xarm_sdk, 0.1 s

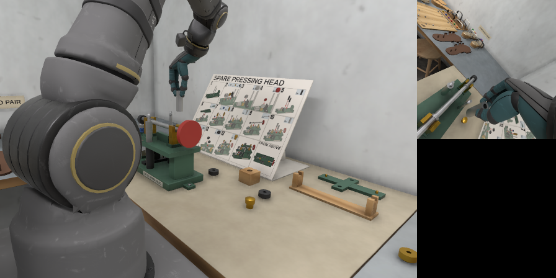R 416 336 1045, 0 -1 -100, -1 100 -1, 10, tips 13 28 105, 17 52 106, 3 49 106. Base. Camera -16 -294 1117, 63 73 -25, 76 -64 3
arm.set_servo_cartesian([416.2, 335.8, 1045.1, -179.5, 0.3, -179.6])
arm.set_gripper_position(105)
arm.move_thumb(13.2, 27.7, 104.8)
arm.move_index(17.2, 51.5, 105.6)
arm.move_middle(3.4, 49.1, 105.8)
base.move(0.0, 0.0, 0.0)

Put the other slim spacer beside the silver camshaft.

arm.set_servo_cartesian([403.6, 360.3, 1047.5, -179.8, 0.3, -179.6])
arm.set_gripper_position(0)
arm.move_thumb(13.4, 38.2, 101.9)
arm.move_index(16.7, 44.3, 103.5)
arm.move_middle(3.7, 45.5, 104.4)
base.move(-0.1, 0.1, 0.0)
